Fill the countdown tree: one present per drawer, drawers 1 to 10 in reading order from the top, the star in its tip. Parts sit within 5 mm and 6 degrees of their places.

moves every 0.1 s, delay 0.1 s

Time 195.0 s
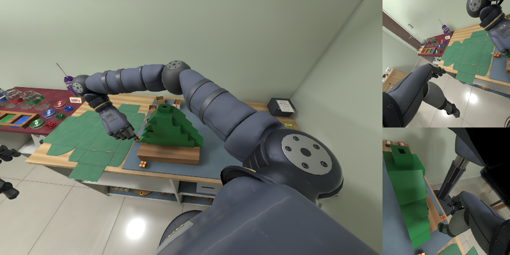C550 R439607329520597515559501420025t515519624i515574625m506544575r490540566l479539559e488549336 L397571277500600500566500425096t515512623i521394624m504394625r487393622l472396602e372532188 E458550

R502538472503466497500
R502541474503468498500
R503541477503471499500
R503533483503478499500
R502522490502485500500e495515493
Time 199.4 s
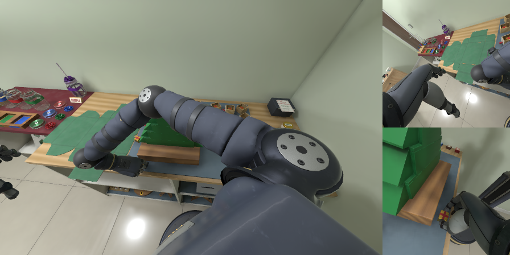C550 R441641313507594533598500478011t515528624i516565625m506544570r490540562l479540556e474558323 L397570277500600500566500425096t515512623i521394624m504394625r487393622l472396602e372531188 E458550

R505470488500513506500m500500497r500500497l500500498e518496520
R508463482500520508500e519485521
R510459478501525510500m500500497r500501498l500501498
R512459476502529510500
R514460477503530510500
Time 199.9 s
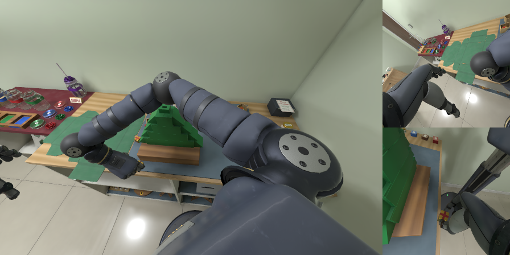C550 R445622303505594533581516443011t515528624i515565625m506544566r491541558l479541553e485551334 L397571277500600500566500425096t515512623i521394624m504394625r487393622l472396602e372532188 E458550

R516461480503531509500m500501498r499501499l500501499e524474517
R519463482504532508500e527471516
R521465484505532507500e528473514
R522467487506532506500e529474512
R523468490506532504500e530473510
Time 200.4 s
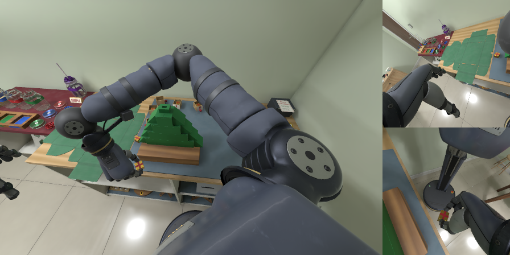C550 R454603295510592537539531413012t515528624i515565625m506545564r490541557l478542552e497539341 L397570277500600500566500425096t515512623i521394624m504394625r487393622l472396602e372531188 E458550

R525470492506533503500e532472508
R526472495505533503500e536473507
R528474498505534502500e539474505
R530476500505534500500e541475503
R531478503505534499500
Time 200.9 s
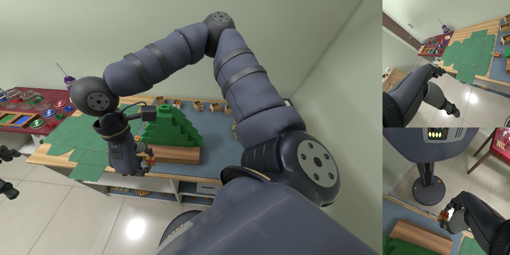C550 R470587291530589534475542413012t515528624i515565625m506545564r490541557l478542552e520521345 L397570277500600500566500425096t515512623i521394624m504394625r487393622l472396602e372531188 E458550

R532480506505534499500
R533482508504534499500
R534484511503534498500
R536487514502535498500e560499495
R537489516501535499500e565507492
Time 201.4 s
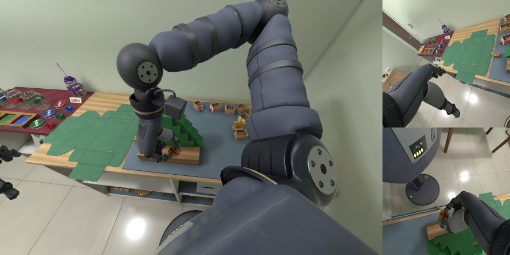C550 R489577296548586514429548448012t515528624i515565625m506545564r490541557l478542552e549517344 L397570277500600500566500425096t515512623i521394624m504394625r487393622l472396602e372531188 E458550

R538491518501534499500e566516489
R539494521501534499500
R540496523500535499500
R540498526500535500500
R541501528500534501500
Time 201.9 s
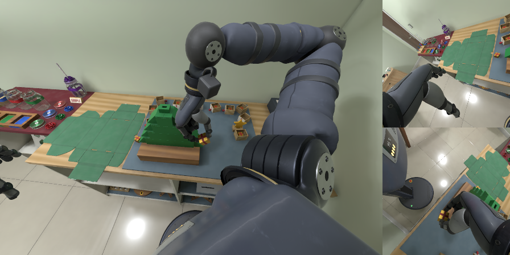C550 R509574304548586484412548497012t515528624i515565625m506545564r490541557l478542552e579529338 L397570277500600500566500425096t515512623i521394624m504394625r487393622l472396602e372531188 E458550

R541504529500534501500
R540506529501533501500
R537507528501530501500e527554465
R534508527501528502500e519545465
R532509527502527502500e517534464
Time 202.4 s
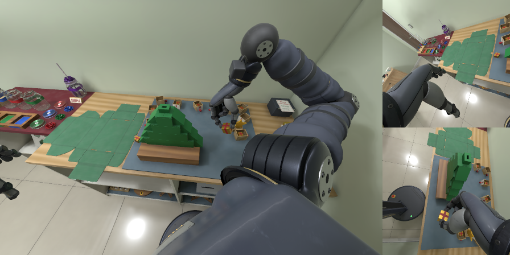C550 R530578319524588459427544552012t515528624i515565625m506545564r490541557l478542552e604566315 L397570277500600500566500425096t515512623i521394624m504394625r487393622l472396602e372531188 E458550

R534512530502528502500e518523459
R537515533503530503500e520514452
R540519537504533503500e521503447
R542522539505535503500e518497448
R541524540507535503500
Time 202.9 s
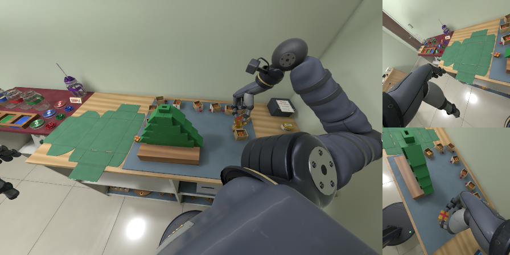C550 R547586335495590457461538584012t515528624i515565625m506545564r490541557l478542552e612573294 L397570277500600500566500425096t515512623i521394624m504394625r487393622l472396602e372532188 E458550

R539527541508535502500
R537530542509535502500e501510473
R535532542509534501500e499512481
R533533542510533500500e497512489
R531535542510533499500e496511497
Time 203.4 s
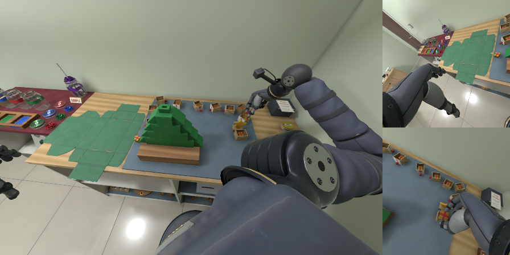C550 R568603359469594485525523594012t515528624i515565625m506545564r490541557l478542552e615578276 L397570277500600500566500425096t515512623i521394624m504394625r487393622l472396602e372531188 E458550

R528537542510533498500e496511503
R526538542511532497500e494512510
R523538541511530496500e493513516
R520537539510529495500e491513523
R516531533508524495500
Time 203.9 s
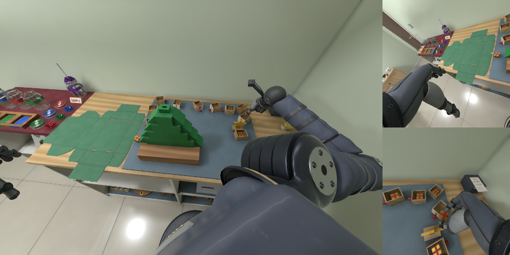C550 R581624381473594520574507567012t515528624i515565625m506545564r490541557l478542552e611585282 L397570277500600500566500425096t515512623i521394624m504394625r487393622l472396602e372532188 E458550

R511521524506517496500
R507512514504510497500
hold
R501500501
hold
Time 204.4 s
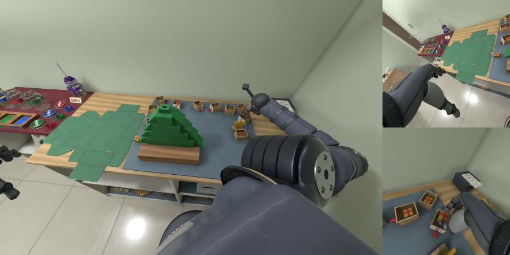C550 R585631389481594529585500553012t515528624i515565625m506545564r490541557l478542552e609587288 L397571277500600500566500425096t515512623i521394624m504394625r487393622l472396602e372532188 E458550

hold
hold
hold
hold
R500502500500501500500t500511497i502489497m500500501r500501500
R500505501500503500500t501517495i503483495
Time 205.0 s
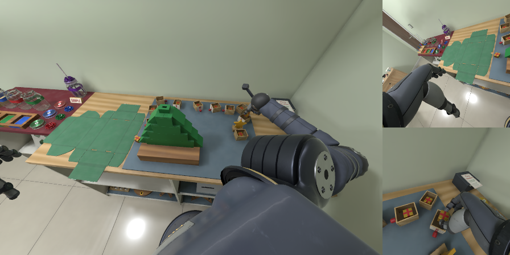C550 R585631389481594529585500553012t515528624i515565625m506545564r490541557l478542552e609587288 L397571277500600500566500425096t515512623i521394624m504394625r487393622l472396602e372532188 E458550

R500508502500505500500t501518494i503482494m500500499r500501499
R500511501499505500500t501519494i502481494r500501499l500500499
R501510501499504500500
R501509501500503500500t502518495m500500499r500501499
R500506500500502500500
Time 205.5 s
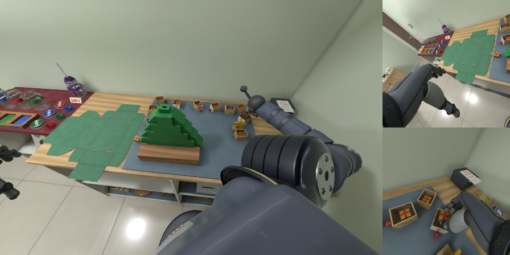C550 R585636389484594530589500546010t514529624i515565625m506545563r490543556l478542551e607588291 L397571277500600500566500425096t515512623i521394624m504394625r487393622l472396602e372532188 E458550

R500503500
hold
hold
hold
Rt498488500i500504500
Rt498485501
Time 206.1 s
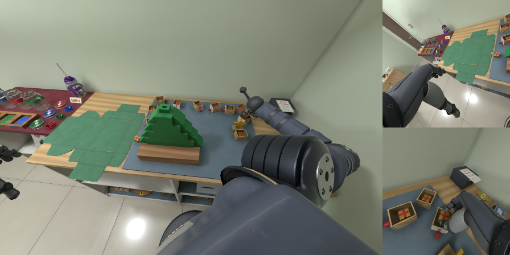C550 R585637389484594530589500546011t514529624i515565625m506545563r490543556l478542551e607588291 L397571277500600500566500425096t515512623i521394624m504394625r487393622l472396602e372532188 E458550

Rt498484500
Rt498485499i500504500
Rt499495499i502505500
Rt499500500i502505500
Rt500504500i502505500
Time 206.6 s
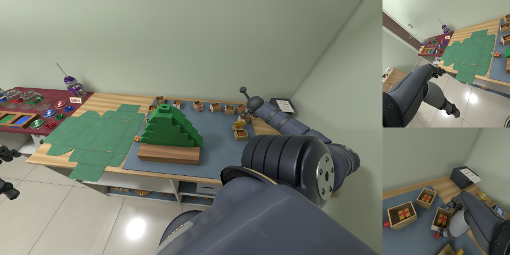C550 R585637389484594530589500546033t511510624i516571625m506545563r490543556l478542551e607588291 L397571277500600500566500425096t515512623i521394624m504394625r487393622l472396602e372532188 E458550

Ri503506500
Ri503506500
Ri503505500
hold
hold
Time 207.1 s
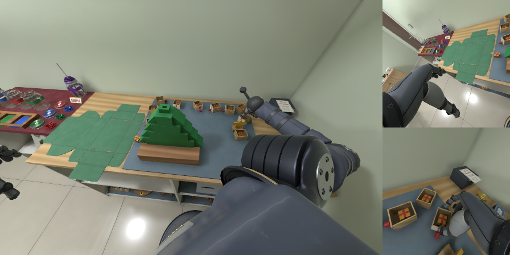C550 R585637389484594530589500546034t511514624i520580625m506545563r490543556l478542551e607588291 L397571277500600500566500425096t515512623i521394624m504394625r487393622l472396602e372532188 E458550

R499497500
R499494500
R500491500
R500489499
R500490499
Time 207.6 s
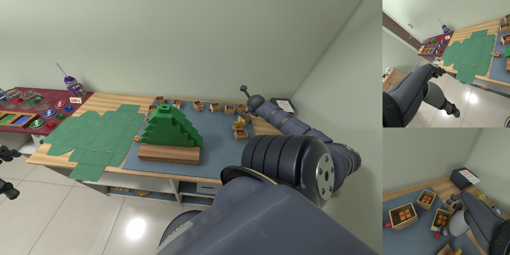C550 R585633389484594530589500546034t511514624i521580625m506545563r490543556l478542551e608588291 L397571277500600500566500425096t515512623i521394624m504394625r487393622l472396602e372532188 E458550

R500492500
hold
hold
hold
Rt500499500i500502500
Rt501494501i501508501m500497510
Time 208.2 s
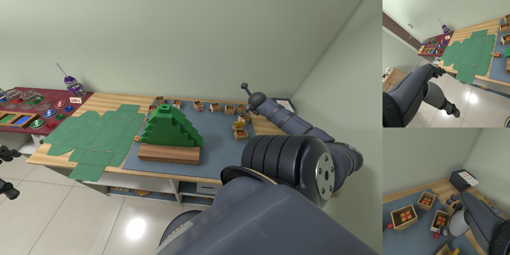C550 R585631389484594530589500546034t511514624i521580625m506545563r490543556l478542551e608587291 L397571277500600500566500425096t515512623i521394624m504394625r487393622l472396602e372532188 E458550

Rt502486502i502513502m499506540r500498502l500500501
Rt504483501i503520500m499539559r500499504l501499504
Rt504482499i502518498m500556550r500499506l501497504
Rt502487498m501555523r500499504l500499504
hold
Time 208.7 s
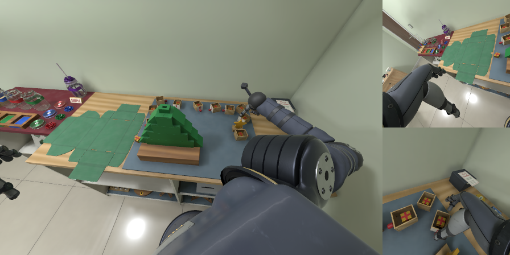C550 R585631389484594530589500546092t515491624i524604625m506593626r490541562l478539555e608587291 L397571277500600500566500425096t515512623i521394624m504394625r487393622l472396602e372532188 E458550

Rm500514499r500500502l500500502
Rr500500502
Rr500500502l501500502
R499499500t500507502i500497501m500497500r500499503l501500502
R495495498500498499500t500509502i500495501m500495500e500502499
R488489495499494499500t500508501
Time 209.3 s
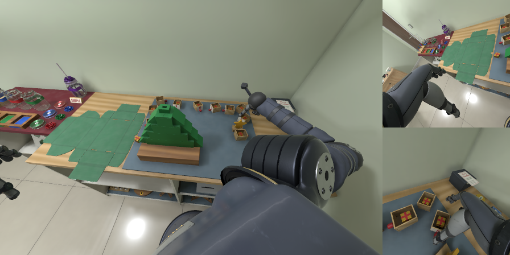C550 R585631389484594530589500546096t515491624i523603625m506605625r490540565l479539559e608587291 L397571277500600500566500425096t515512623i521394624m504394625r487393622l472396602e372532188 E458550

R477479490497490498500i500498500m500495500
R466471486496486497500i500502499m500495500
R459467483495483496500i501504498m500495500e502488510
R456466482495482496500t500502500i501508498m501500500e500488514
R455466481495482496500t500508501i500504499m500498500r500500499l500500499e499485519
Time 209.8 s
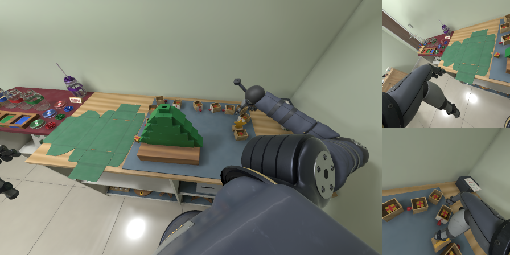C550 R569617382484597520575499566084t515497624i523595627m506597625r490540566l479539559e609581295 L397570277500600500566500425096t515512623i521394624m504394625r487393622l472396602e372531188 E458550

R454467480496483496500t500499500i500503498m500499500r499500500l500500501e500474524
R454468480496483496500r500500501e499463529
R452469480496484495500t500496499i500498499r500500501l500500501e495463534
R451471480497485496500t500503500i500501500m500498500
R451471480497485496500t500499500i500498500m501500500
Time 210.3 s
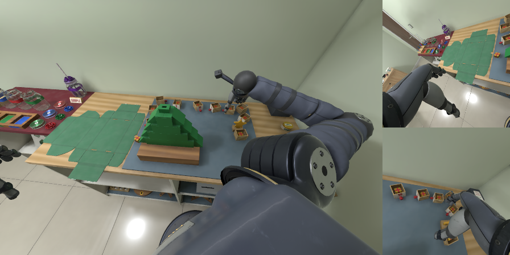C550 R543600371488599508551499586084t515498624i523598625m506596625r490540567l478539560e607565312 L397570277500600500566500425096t515512623i521394624m504394625r487393622l472396602e372531188 E458550

R450473479497486496500t500499500
R450474478498487496500m500501500
R450475478499488496500
R449476478499488497500
R448478478498489497500e454453531
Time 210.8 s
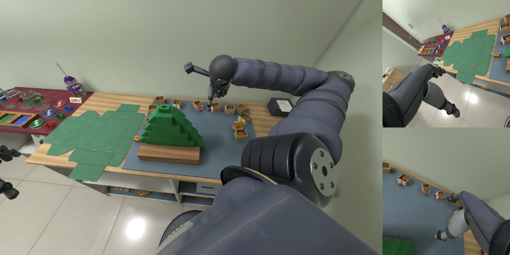C550 R516586359495600503529499596084t515498624i523596625m506596625r490540567l478539560e590544333 L397570277500600500566500425096t515512623i521394624m504394625r487393622l472396602e372531188 E458550

R449479477498491497500e449447524
R448480477499492497500e445450519
R448482477500493498500e443457513
R449485477500495499500e443464508
R453488479499496499500e446472504
